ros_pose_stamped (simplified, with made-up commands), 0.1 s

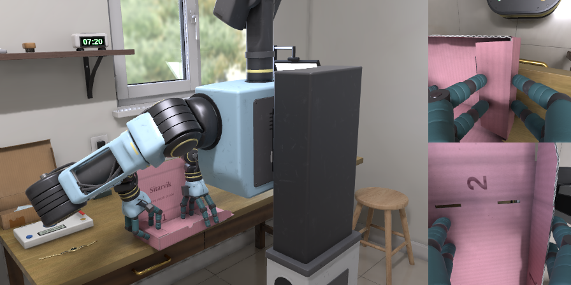R 395 -84 22, -12 0 -99, -99 0 12, 112, tips 18 -66 131, 19 66 131, -19 66 131, -19 -66 131. L 407 107 45, 0 -37 -93, -3 93 -37, 29, tips 18 22 131, 19 -23 131, -19 -22 131, -19 23 131. Base. Camera -535 673 584, 72 -65 -25, -67 -74 -3
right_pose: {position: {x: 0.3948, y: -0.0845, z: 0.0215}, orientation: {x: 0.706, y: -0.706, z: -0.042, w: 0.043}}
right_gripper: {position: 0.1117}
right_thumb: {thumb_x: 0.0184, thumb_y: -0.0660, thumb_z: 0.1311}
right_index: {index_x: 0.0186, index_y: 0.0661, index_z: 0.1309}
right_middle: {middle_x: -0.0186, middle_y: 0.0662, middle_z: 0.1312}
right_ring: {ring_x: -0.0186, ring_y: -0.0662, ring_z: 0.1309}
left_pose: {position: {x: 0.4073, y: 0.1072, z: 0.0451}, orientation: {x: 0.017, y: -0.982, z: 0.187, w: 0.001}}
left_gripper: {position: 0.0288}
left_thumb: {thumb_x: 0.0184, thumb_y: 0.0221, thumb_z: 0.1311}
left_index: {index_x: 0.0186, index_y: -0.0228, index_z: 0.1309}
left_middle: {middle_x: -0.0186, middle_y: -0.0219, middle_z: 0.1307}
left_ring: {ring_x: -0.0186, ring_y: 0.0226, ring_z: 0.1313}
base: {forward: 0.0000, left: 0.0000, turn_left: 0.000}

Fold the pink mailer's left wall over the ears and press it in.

right_pose: {position: {x: 0.3914, y: -0.0845, z: 0.0125}, orientation: {x: 0.708, y: -0.701, z: -0.061, w: 0.061}}
right_gripper: {position: 0.1009}
right_thumb: {thumb_x: 0.0174, thumb_y: -0.0580, thumb_z: 0.1341}
right_index: {index_x: 0.0186, index_y: 0.0656, index_z: 0.1309}
right_middle: {middle_x: -0.0186, middle_y: 0.0634, middle_z: 0.1320}
right_ring: {ring_x: -0.0186, ring_y: -0.0577, ring_z: 0.1339}
left_pose: {position: {x: 0.4081, y: 0.1047, z: 0.0412}, orientation: {x: 0.018, y: -0.993, z: 0.118, w: 0.005}}
left_gripper: {position: 0.0280}
left_thumb: {thumb_x: 0.0184, thumb_y: 0.0215, thumb_z: 0.1311}
left_index: {index_x: 0.0186, index_y: -0.0222, index_z: 0.1309}
left_middle: {middle_x: -0.0186, middle_y: -0.0248, middle_z: 0.1315}
left_ring: {ring_x: -0.0186, ring_y: 0.0223, ring_z: 0.1312}
